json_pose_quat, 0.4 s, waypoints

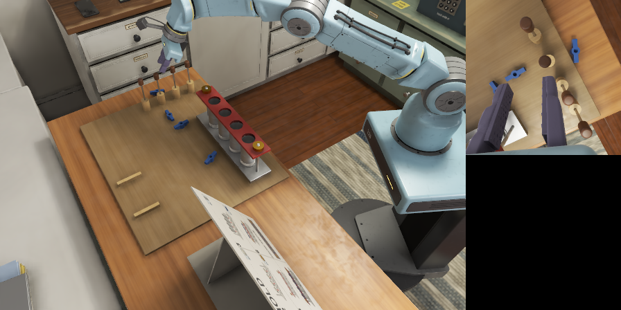R 796 -260 1037, 50 6 -86, 17 -98 3, 33. Camera 640 693 1703, -4 -64 -76, -100 7 -2
{"arm": {"position": [0.796, -0.260, 1.037], "rotation": [0.007, -0.961, -0.086, -0.263], "gripper": 0.033}}

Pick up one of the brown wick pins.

{"arm": {"position": [0.819, -0.277, 1.015], "rotation": [0.000, -0.953, -0.015, -0.303]}}
